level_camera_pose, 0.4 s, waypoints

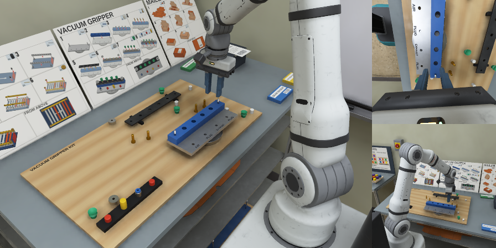R 91 546 901, -1 100 0, -84 0 54, 28. Base. Camera 680, 0 60 80, 100 -1 0
R523636475499600500416500554028 B500500500

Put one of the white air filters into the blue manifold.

R536643488500600500409500541028
